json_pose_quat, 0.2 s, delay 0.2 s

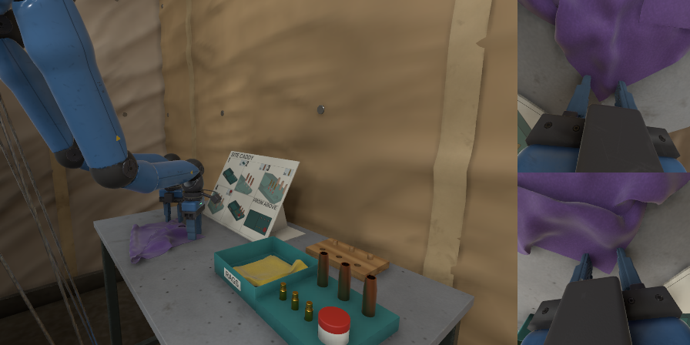R 479 -48 14, 0 0 -100, 82 58 0, 42. L 511 137 14, 0 0 -100, -58 82 0, 42. Base. Camera -63 -849 399, 72 67 -18, 68 -73 0
{"right": {"position": [0.479, -0.048, 0.014], "rotation": [0.001, 0.459, 0.889, 0.000], "gripper": 0.042}, "left": {"position": [0.511, 0.137, 0.014], "rotation": [0.002, -0.303, 0.953, 0.000], "gripper": 0.042}, "base": [0.000, 0.000, 0.000]}

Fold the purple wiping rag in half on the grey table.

{"right": {"position": [0.478, -0.049, 0.006], "gripper": 0.033}, "left": {"position": [0.510, 0.138, 0.007], "rotation": [-0.001, -0.303, 0.953, 0.001], "gripper": 0.031}}
